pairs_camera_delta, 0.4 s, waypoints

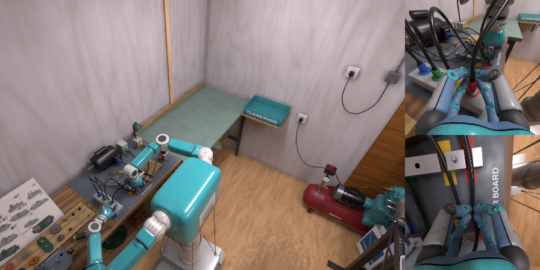R -437 365 1618, 8 65 76, 10 75 -65, 8, tips 0 -11 122, 11 0 122, 0 11 122, -11 0 121. L -549 418 1426, 16 -43 89, 74 -55 -40, 14, tips 0 10 122, 10 0 122, 0 -18 124, -17 0 123. Base. Camera 2226, 4 -76 -65

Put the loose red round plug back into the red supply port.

R: position x=+0 y=+0 z=+1 rotation rx=+0.1 ry=+0.1 rz=+0.1 grip=-8 thumb thumb_x=+0 thumb_y=+9 thumb_z=-5 index index_x=-12 index_y=+0 index_z=-7 middle middle_x=+0 middle_y=-14 middle_z=-8 ring ring_x=+13 ring_y=+0 ring_z=-6 | L: position x=+0 y=+8 z=+7 rotation rx=+0.0 ry=+0.0 rz=-0.1 grip=-14 thumb thumb_x=+0 thumb_y=-23 thumb_z=-16 index index_x=-30 index_y=+0 index_z=-24 middle middle_x=+0 middle_y=+37 middle_z=-27 ring ring_x=+36 ring_y=+0 ring_z=-26 | base forward=+0 left=+0 turn_left=+0.0
